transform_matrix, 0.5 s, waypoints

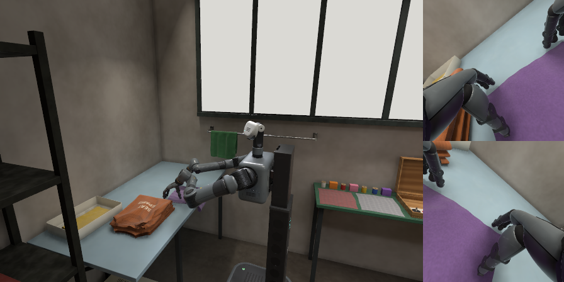R 698 -167 832, -1 2 -100, 99 14 -1, 91, tips 17 -7 124, 28 99 126, 6 103 125, -18 102 121. L 664 28 835, 1 -1 -100, -98 -19 -1, 96, tips 17 9 123, 29 -102 125, 6 -104 125, -18 -103 121. Base. Camera -263 1351 1680, 40 -88 -26, -91 -42 -1
right matrix: -0.138 0.990 -0.015 0.698 0.990 0.138 0.018 -0.167 0.020 -0.012 -1.000 0.832; gripper: 0.091; thumb: 0.017 -0.007 0.124; index: 0.028 0.099 0.126; middle: 0.006 0.103 0.125; ring: -0.018 0.102 0.121
left matrix: 0.188 -0.982 0.010 0.664 -0.982 -0.189 -0.014 0.028 0.016 -0.008 -1.000 0.835; gripper: 0.096; thumb: 0.017 0.009 0.123; index: 0.029 -0.102 0.125; middle: 0.006 -0.104 0.125; ring: -0.018 -0.103 0.121
base: 0.000 0.000 0.000

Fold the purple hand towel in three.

right matrix: -0.137 0.991 -0.016 0.699 0.990 0.137 0.030 -0.163 0.032 -0.012 -0.999 0.821; gripper: 0.089; thumb: 0.017 -0.004 0.124; index: 0.028 0.099 0.125; middle: 0.006 0.103 0.124; ring: -0.018 0.100 0.121
left matrix: 0.188 -0.982 0.012 0.666 -0.982 -0.189 -0.026 0.029 0.028 -0.007 -1.000 0.823; gripper: 0.086; thumb: 0.017 0.003 0.124; index: 0.028 -0.098 0.125; middle: 0.006 -0.100 0.125; ring: -0.018 -0.100 0.121
